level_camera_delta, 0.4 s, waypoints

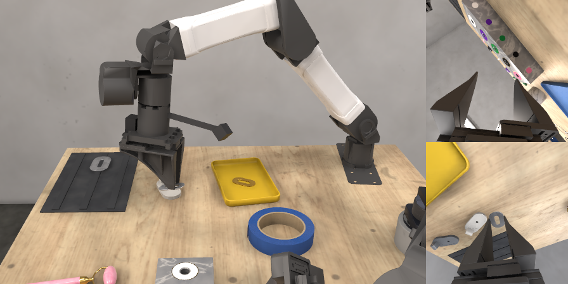R -72 443 777, -8 99 -8, -20 -10 -97, 27. L 53 386 355, -84 42 33, 2 64 -77, 75. Camera 504, 0 42 91, 100 0 0

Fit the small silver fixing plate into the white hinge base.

R496499524502548494499 L500500500
